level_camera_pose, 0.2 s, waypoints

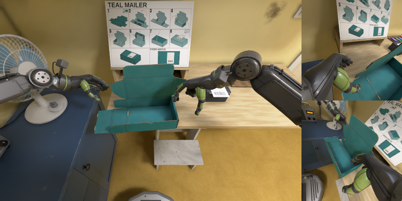R 135 398 327, -18 95 -25, -69 6 73, 80, tips 15 -1 124, 24 94 125, 6 94 126, -10 41 66, -22 39 60. L -216 434 427, 68 72 -14, -9 -11 -99, 73, tips 15 -3 124, 21 -91 126, 4 -91 125, -12 -92 121, -28 -93 108. Base. Head 0 49. Camera 1408, 0 75 66, 100 0 0
R534599332482595475431506573080t500500500i500500500m500500500r500500500l500500500 L446609357568572486491489401073t500500500i500500500m500500500r500500500l500500500 B500500500 E500500

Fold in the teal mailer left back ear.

R531601333486597480423502564080 L446608359569571486491489401073
